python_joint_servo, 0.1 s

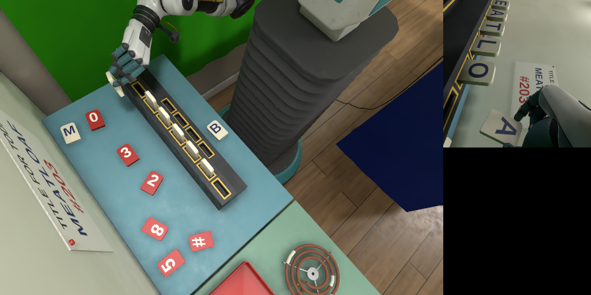R joints 2 18 124 46 -48 -81, 534 -207 173, 88 -9 -46, 24 93 27, 22, tips 15 21 124, 15 71 125, 6 45 63, -10 42 56, -22 42 51. Torso joints 354. Base. Camera 646 235 738, -32 -22 -92, -76 64 11
arm.servo_j([0.042, 0.307, 2.165, 0.797, -0.839, -1.407])
arm.gripper.move(0.022)
arm.move_thumb(0.015, 0.021, 0.124)
arm.move_index(0.015, 0.071, 0.125)
arm.move_middle(0.006, 0.045, 0.063)
arm.move_ring(-0.010, 0.042, 0.056)
arm.move_little(-0.022, 0.042, 0.051)
torso.move(0.354)
base.move(0.000, 0.000, 0.000)

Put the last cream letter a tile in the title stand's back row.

arm.servo_j([-0.110, 0.416, 2.263, 0.933, -0.756, -1.703])
arm.gripper.move(0.006)
arm.move_thumb(0.015, 0.032, 0.122)
arm.move_index(0.016, 0.061, 0.123)
arm.move_middle(0.006, 0.044, 0.064)
arm.move_little(-0.021, 0.042, 0.051)
